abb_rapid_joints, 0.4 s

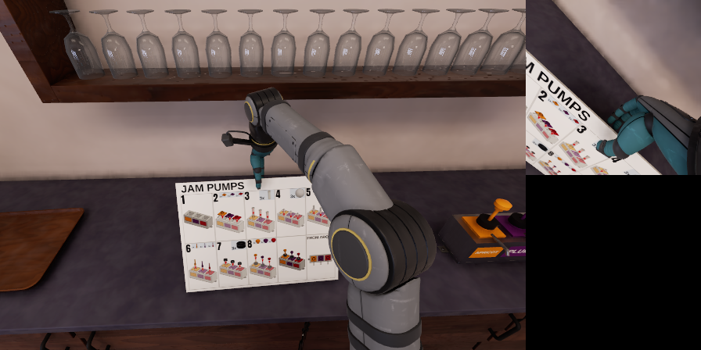R joints -2 22 23 68 -14 77 24, 502 149 256, -37 1 -93, 93 -1 -37, 31, tips 13 17 105, 17 61 106, 3 60 105. Torso joints 578. Base. Camera 25 156 661, 78 -3 -63, -4 -100 0
MoveAbsJ [-2.1,22.0,22.5,68.2,-14.1,77.3,24.1], vmax, fine, tool0;
g_MoveTo 30.6;
Set_thumb [12.7,17.5,104.7];
Set_index [17.3,61.1,105.8];
Set_middle [3.1,60.4,105.2];
Set_torso [577.7];
Set_base [0.0,0.0,0.0];

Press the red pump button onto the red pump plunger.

MoveAbsJ [-5.8,30.9,21.8,48.2,-16.8,88.5,22.2], vmax, fine, tool0;
g_MoveTo 30.2;
Set_thumb [12.6,17.7,104.7];
Set_index [17.4,60.9,105.8];
Set_middle [3.1,59.9,105.2];
Set_base [0.0,0.2,0.0];
